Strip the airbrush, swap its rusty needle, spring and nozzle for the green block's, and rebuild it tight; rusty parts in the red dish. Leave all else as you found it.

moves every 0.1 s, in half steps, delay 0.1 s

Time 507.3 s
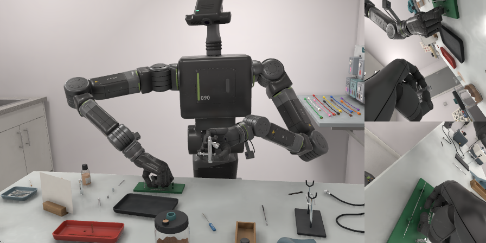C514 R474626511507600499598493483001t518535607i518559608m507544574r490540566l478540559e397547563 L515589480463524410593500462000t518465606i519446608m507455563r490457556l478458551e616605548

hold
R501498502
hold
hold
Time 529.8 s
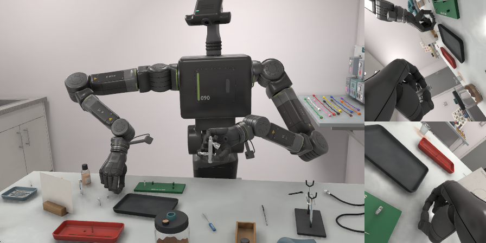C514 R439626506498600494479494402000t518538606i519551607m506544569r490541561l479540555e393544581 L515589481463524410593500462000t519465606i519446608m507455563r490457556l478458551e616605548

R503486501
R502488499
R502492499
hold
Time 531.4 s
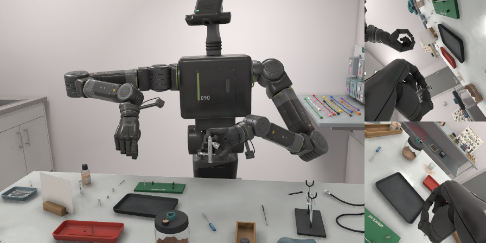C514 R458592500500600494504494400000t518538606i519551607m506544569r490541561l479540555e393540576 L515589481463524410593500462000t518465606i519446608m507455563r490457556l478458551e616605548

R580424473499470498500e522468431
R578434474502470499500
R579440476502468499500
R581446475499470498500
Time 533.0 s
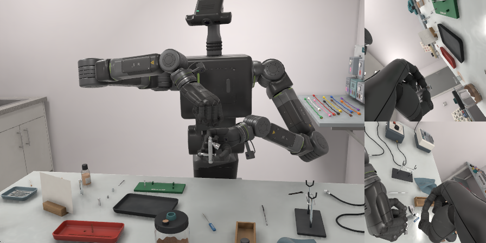C514 R516566481504600497574495433000t518539606i520551608m506544569r490541561l478540555e423526528 L515589480463524410593500462000t518465606i519446608m507455563r490457556l478458551e616605548

R501500502499500498500i500498499
R501498502
hold
hold
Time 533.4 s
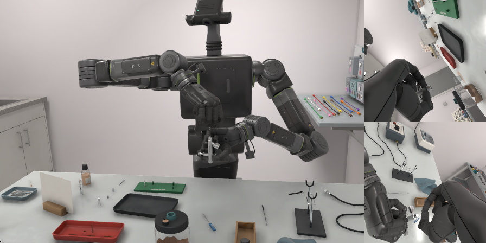C514 R516566481505600497574494433000t518539606i520551608m506544569r490541561l478540555e423527528 L515589480463524410593500462000t518465606i519446608m507455563r490457556l478458551e616605548

Rt500502499
hold
R500498504
hold
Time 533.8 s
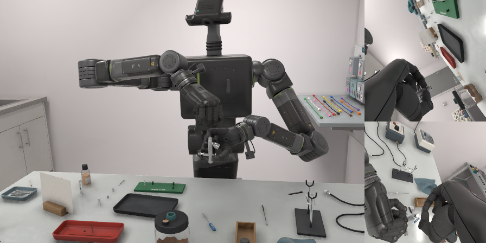C514 R516566481505600497574494433000t518539606i520551608m506544569r490541561l478540555e423527528 L515589480463524410593500462000t518465606i519446608m507455563r490457556l478458551e616605548

R500498504
hold
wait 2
R502496504493494499500
R500494504485486496500
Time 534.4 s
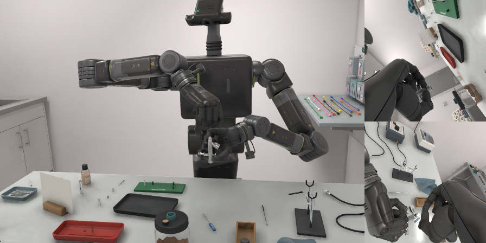C514 R516566481505600497574494433000t518539606i520551608m506544569r490541561l478540555e423527528 L515589480463524410593500462000t518465606i519446608m507455563r490457556l478458551e616605548

R499492507473476492500
R497490508462466488500
R498490510454458485500
R498492510449456483500e457538541
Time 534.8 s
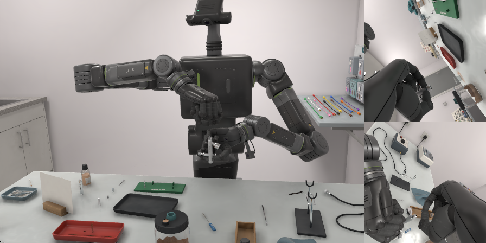C514 R516565481514596477584476452000t518539606i520551608m506544569r490541561l478540555e418531532 L515589480463524410593500462000t518465606i519446608m507455563r490457556l478458551e616605548

R498494510447454484500e461532541
R498496510447454484500e467540539
R498496505451458484500e476554530 Le500500500
R499496503456460485500e488580523
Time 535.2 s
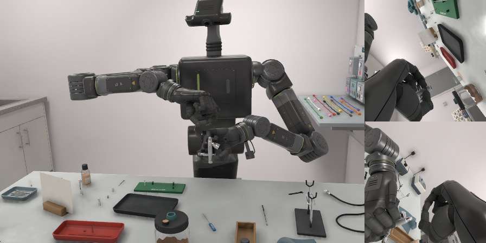C514 R516563482536580452589456493000t518539606i520551608m506544569r490541561l478540555e409538540 L515589480463524410593500462000t518465606i519446608m507455563r490457556l478458551e616606548

R500496500457462486500e501604517
R499502503455460487500e517624514
R499500503452460486500
R499500503450456485500
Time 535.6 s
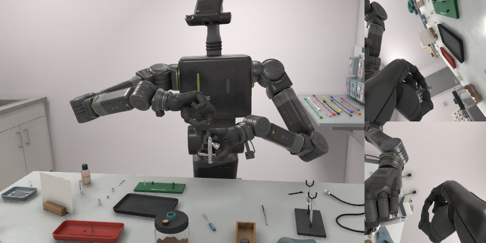C514 R516562482558559444581451532000t518539606i520551608m506544569r490541561l478540555e409558544 L515589480463524410593500462000t518465606i519446608m507455563r490457556l478458551e616605548

R500500500447454484500
R502500499444452483500
R501500497444454483500
R503502497447454484500
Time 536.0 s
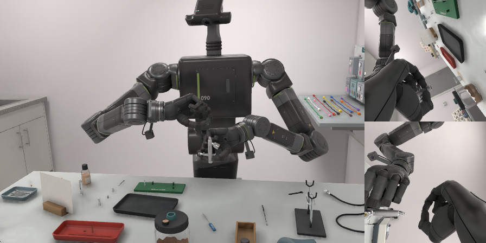C514 R516561482581530450559463572000t518539606i520551608m506544569r490541561l478540555e418577544 L515589480463524410593500462000t518465606i519446608m507455563r490457556l478458551e616605548

R503504497447454484500
R505506498450458487500e569522458
R505510498460466489500e568522465
R504518500473478494500e551518477
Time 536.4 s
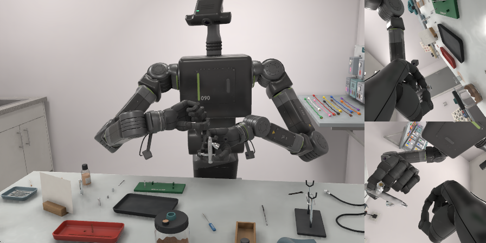C514 R517562482595505471530488595000t518539606i520551608m506544569r490541561l478540555e431584537 L515589480463524410593500462000t518465606i519446608m507455563r490457556l478458551e616605548

R503524501484486498500e533514490
R502520504
R501512502
R501504502
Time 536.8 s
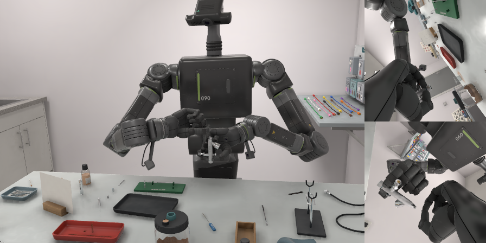C514 R517566482598500479521497598000t518539606i520551608m506544569r490541561l478540555e439587534 L515589480463524410593500462000t518465606i519446608m507455563r490457556l478458551e616605548

hold
hold
R503500501
R501502502
R501504502
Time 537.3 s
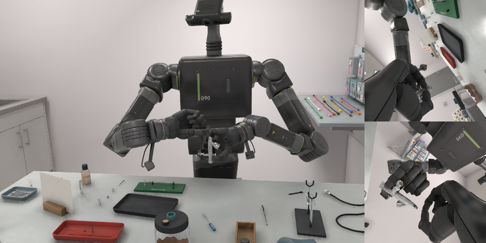C514 R517567482598501479521497598000t518539606i520551608m506544569r490541561l478540555e439587534 L515589480463524410593500462000t518465606i519446608m507455563r490457556l478458551e616605548

R501504502
R501504502502500499500
R502504504
R502502504
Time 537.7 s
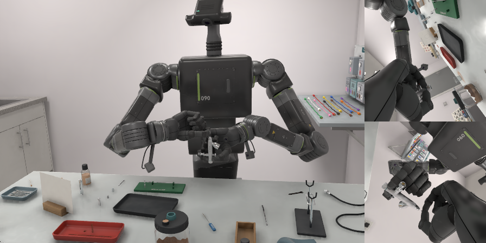C514 R517568481598501479521496598000t518539606i520551608m506544569r490541561l478540555e440588534 L515589480463524410593500462000t518465606i519446608m507455563r490457556l478458551e616605548

R502500504
hold
hold
R501498502
hold
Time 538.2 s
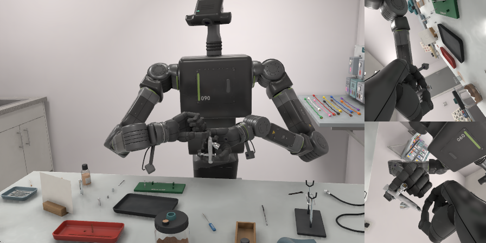C514 R518569482598501479521496598000t518539606i520551608m506544569r490541561l478540555e440588534 L515589480463524410593500462000t518465606i519446608m507455563r490457556l478458551e616605548

Ri500498499
Ri500498499
hold
hold
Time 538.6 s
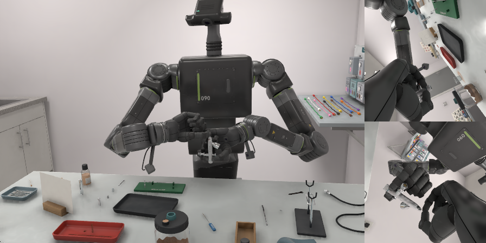C514 R518569482598501479521496598000t517539606i520551608m506544569r490541561l478540555e440588534 L515589480463524410593500462000t518465606i519446608m507455563r490457556l478458551e616605548

hold
hold
hold
hold
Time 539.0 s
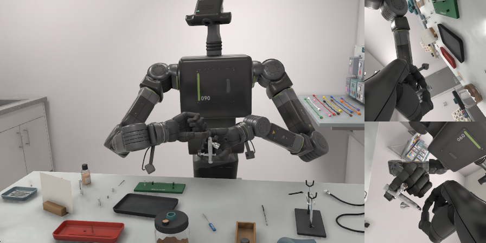C514 R518569482598501479521496598000t517539606i520551608m506544569r490541561l478540555e440588534 L515589480463524410593500462000t518465606i519446608m507455563r490457556l478458551e616605548

hold
R499492503l501500500
R495484504t500499500i499501500m500500501r500500501l501500501
R487474506500502500500t500496500i499507500m500500502r500500502l500500502
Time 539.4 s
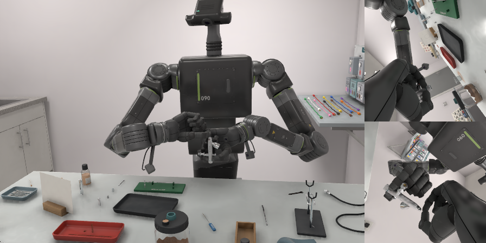C514 R517568482598501479521496598000t517539606i520551608m506544569r490541561l478540555e440588534 L515589480463524410593500462000t518465606i519446608m507455563r490457556l478458551e616605548

R483468505504506500500t500494501i499510500r500498503l500500503 L503498503
R483468505516514502500m500500502r500499503l500500502 L513496505498498501500
R484474503528524503500m500500502r500500502l500500502 L527496508498496501500
R486484502537536505500m500500502e450504544 L549494511500494500500
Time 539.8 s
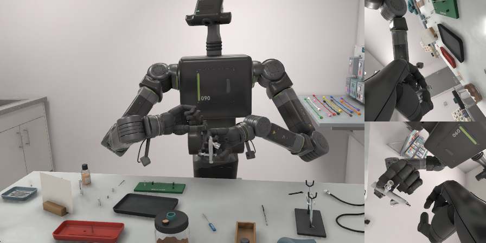C514 R514563482597502474526491596003t517534606i518560608m506544571r490539564l478540557e436587536 L516589480464524410593500463000t518465606i519446608m507455563r490457556l478458551e617605549

R487492501546544506500m500500502r500501501e439502555 L572490514500490500500
R489498500551548506500m500500502r500500501l500499501 L587490518500488500500
R491500500553548505500 L594490519500488500500
R490500498553550505500 L596490519500486500500
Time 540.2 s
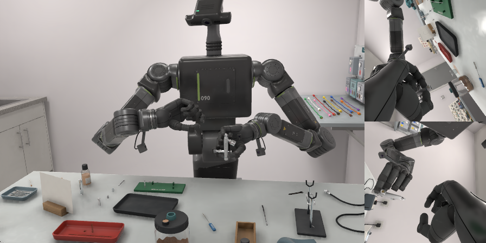C514 R511562481585519450553465577004t517533607i518561608m506544573r490540565l478540559e425588546 L529588483469524408595500469000t518465606i519446608m507455563r490457556l478458551e627603556

R492502497553550507500l501499500 L597490516500486500500e572466562
R494502496549548507500 L590490515500488500500
R493502494546546506500 L585490515500488500500
R495502494541540504500e448400501 L576492514500488500500
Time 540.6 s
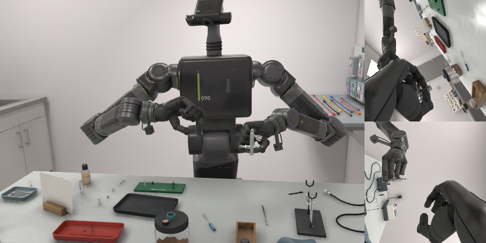C514 R508564479563544436576447537004t517533607i518561608m506544574r490540566l479539559e412579553 L549586486478524406597501477000t518465606i519446608m507455563r490457556l478458551e643595568

R496504495537534503500e462400493 L567494512500490500500
R494504496534530502500 L557496510500492500500
R497506497534530502500e497470488 L559494509499490498500
R498508495537534505500e515512480 L567494512499490498500
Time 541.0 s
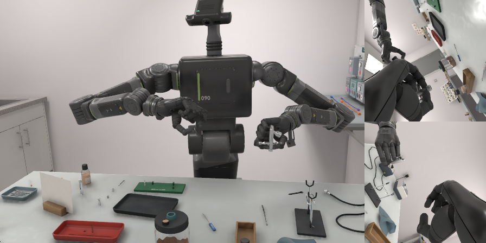C514 R507565478544563437583444502004t517533607i518561608m506544574r490540566l479539559e404560553 L564585489484524404599501484000t518465606i519446608m507455563r490457556l478458551e654584578

R496508491542540505500e525524472 L576492512500488500500
R492510488545544504500 L577492512500488500500
R495514489548548505500 L576494512500490500500e521440561
R495516489551550506500 L561494510500492500500e512456552
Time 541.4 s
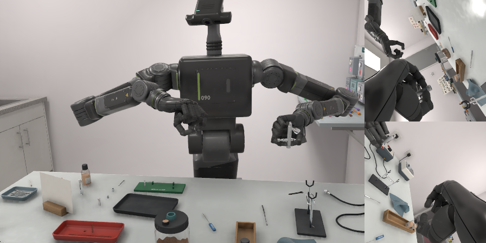C514 R505568477526581448580452465004t517533607i518561608m506544574r490540566l479539559e408563548 L579583492492524403600500491000t518465606i519446608m507455563r490457556l478458551e662570590

R495518489553550507500 L544496506500492500500e507468536
R495520489552548508500 L525496502
R498522490547544507500 L509498500
R497516493537534505500
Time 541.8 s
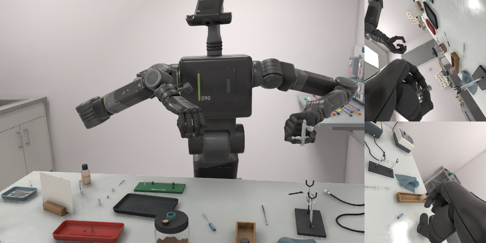C514 R504573476509597476562476425004t517533607i518561608m506544574r490540566l479539559e417562535 L589583493496524403600501496000t518465606i519446608m507455563r490457556l478458551e664561597

R498512495526524504500
R497506499514512502500
R498502501
hold
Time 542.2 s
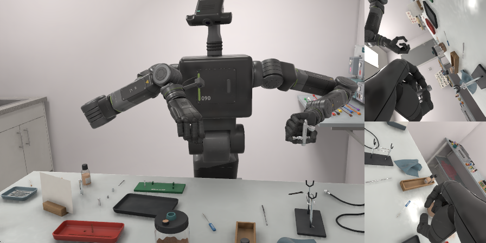C514 R504576476503600495547494412004t517533607i518561608m506544574r490540566l479539559e424560529 L589583493496524403600501496000t518465606i519446608m507455563r490457556l478458551e664561597

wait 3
R497500499
R495500498 L496498500
hold
hold
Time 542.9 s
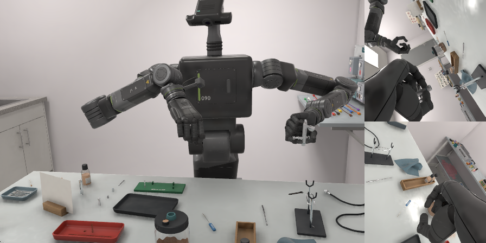C514 R503576476503600495547494412004t517533607i518561608m506544574r490540566l479539559e424560529 L589583493496524403600501496000t518465606i519446608m507455563r490457556l478458551e664562597

hold
L488498503503502503500
L475498502511502506500
L455498502522504510500
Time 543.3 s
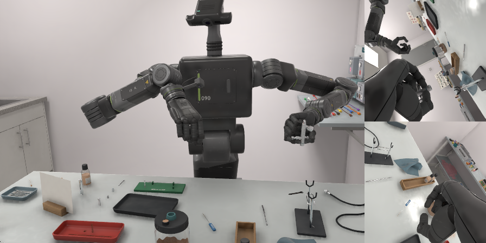C514 R503576476503600495547494412004t517533607i518561608m506544574r490540566l479539559e423560529 L587583493495526404600502495000t518465606i519446608m507455563r490457556l478458551e664562597

L440498503531506515500
L432500504533506516500e491530436
L434504503535506515500e479552437
L432506504537504514500
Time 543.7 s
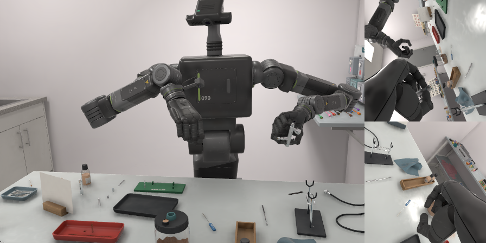C514 R503576475503600495547494412004t517533607i518561608m506544574r490540566l479539559e423560529 L575584494489545412599513494000t518465606i519446608m507455563r490457556l478458551e663567587

L427508504541500513500
L421510504545496513500
L423514504546492510500
L425520505547486507500
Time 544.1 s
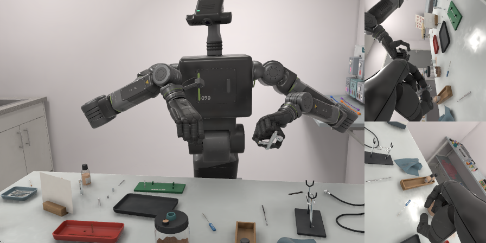C514 R503576475503600495547494412004t517533607i518561608m506544574r490540566l479539559e423560529 L560588496484568429597524500000t518465606i519446608m507455563r490457556l478458551e652584572

L427524504547478507500
L429528503547470507500
L432532504545464508500
L436536504546458510500
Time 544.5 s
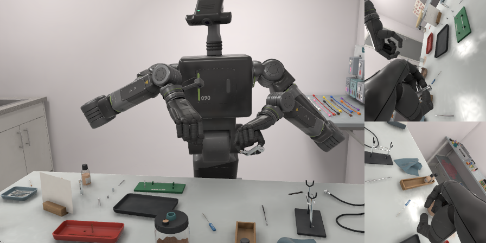C514 R503576475503600495547494412004t517533607i518561608m506544574r490540566l479539559e423560529 L545594497490588453594525525000t518465606i519446608m507455563r490457556l478458551e634598555

L441542504546452510500
L445546505545448513500e395546496
L448550506544442515500
L454554505542440516500
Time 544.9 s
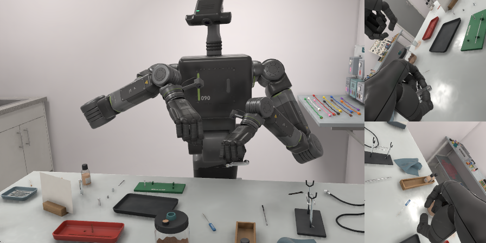C514 R503576475503600495547494412004t517533607i518561608m506544574r490540566l479539559e423560529 L533604498493598482576517563000t518465606i519446608m507455563r490457556l478458551e612608550

L462560504540440517500e436528524
L473558503533450516500e474512516
L484554503523462512500t501482491i505520483e494508516
L492546501514476507500t501482490i505520482e498508521
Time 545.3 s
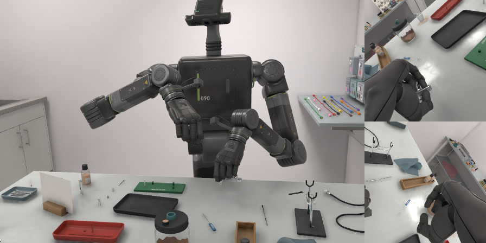C514 R503576475503600495547494412004t517533607i518561608m506544574r490540566l479539559e423560529 L525617500484599505545503589000t518465606i519446608m507455563r490457556l478458551e599614554

L496538502506488504500t500485493i504517485m500500499r500499499e501508522
L501526502t499490496i503514489m500500498l500499499
L501518502t499493498i503512491m500500499
L501510502
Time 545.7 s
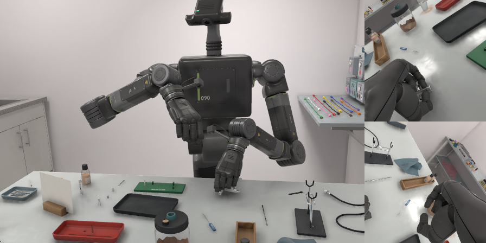C514 R503576475503600495547494412004t517533607i518561608m506544574r490540566l479539559e423560529 L524625500482598508537500593001t517466606i519446608m507455562r490457555l478458550e599615558

Lt501492497l501500501
L503502501
L503504501
L503504501
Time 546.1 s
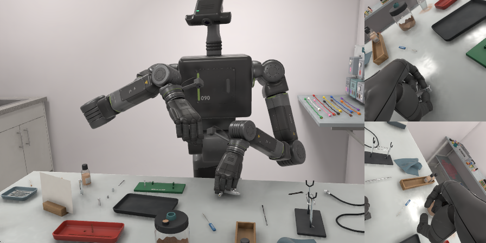C514 R503576475503600495547494412004t517533607i518561608m506544574r490540566l479539559e423560529 L524626500482598507537500593001t517466607i519446608m507455562r490456555l478458550e600615559

L501502502
L501500502
L501500502t501488495i503513490m500500501
Lt502486493i504515488r500500501
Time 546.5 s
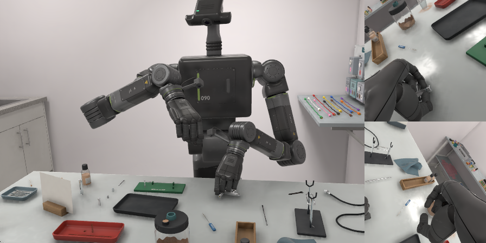C514 R503576475503600495547494412004t517533607i518561608m506544574r490540566l479539559e423560529 L524627500482598507537500593001t517466607i519446608m507455562r490456555l478458550e600615559

Lt502484491i504517486
Lt502482490i504518484
Lt503480489i505520482
Lt503480489
